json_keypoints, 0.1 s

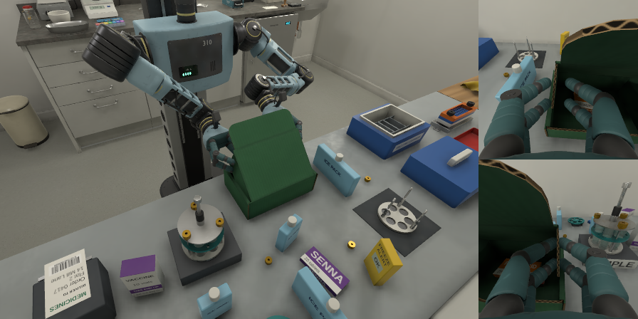R 511 -87 947, 98 -3 -21, -3 -100 -2, 0, tips 19 -6 130, 19 7 130, -19 7 130, -19 -6 130. L 516 118 948, 92 -2 -39, -1 -100 2, 19, tips 18 18 131, 19 -18 131, -19 -19 131, -19 18 131. Base. Camera 942 -347 1430, -61 40 -68, 52 85 3
{"right": {"points": [394.0, -83.3, 971.5, 511.6, -76.8, 946.8, 511.0, -96.8, 946.4], "thumb": [18.6, -6.5, 130.1], "index": [18.6, 6.6, 130.2], "middle": [-18.6, 7.0, 130.2], "ring": [-18.6, -6.3, 130.3]}, "left": {"points": [405.6, 120.1, 995.0, 515.9, 98.3, 948.8, 516.5, 137.7, 948.2], "thumb": [18.4, 17.8, 131.0], "index": [18.6, -17.9, 130.9], "middle": [-18.6, -18.6, 130.7], "ring": [-18.6, 17.8, 130.9]}, "base": [0.0, 0.0, 0.000]}

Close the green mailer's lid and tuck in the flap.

{"right": {"points": [395.7, -83.8, 970.9, 513.3, -78.0, 946.2, 512.6, -97.9, 945.9], "thumb": [18.6, 7.5, 122.5], "index": [18.6, -15.7, 116.9], "middle": [-18.6, -14.6, 117.6], "ring": [-18.6, 14.8, 117.7]}, "left": {"points": [392.6, 134.2, 1021.4, 494.8, 108.4, 960.6, 497.0, 147.8, 960.4], "thumb": [18.4, 17.5, 131.0], "index": [18.6, -18.4, 130.8], "middle": [-18.6, -18.8, 130.9], "ring": [-18.6, 18.5, 130.9]}, "base": [0.1, 0.2, 0.000]}
